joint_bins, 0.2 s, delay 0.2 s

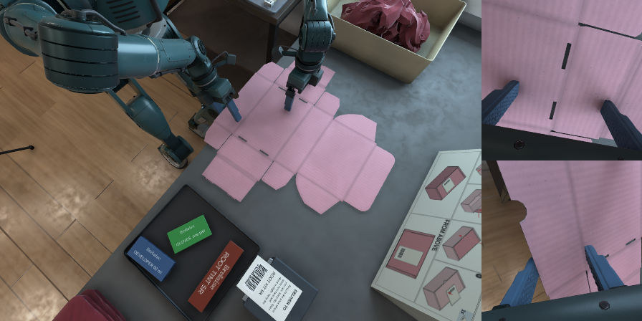R joints 112 6 -130 124 -122 62 38, 388 -32 15, 49 0 -87, 87 1 49, 60. L joints 94 31 -109 86 94 -73 55, 513 154 15, 1 0 -100, -2 100 0, 110. Torso joints 321. Base. Camera 665 -313 652, -24 27 -93, 80 60 -3

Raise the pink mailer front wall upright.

133 138 134 111 167 116 85 138 128 127 128 127 128 127 128 255 128 128 128 128
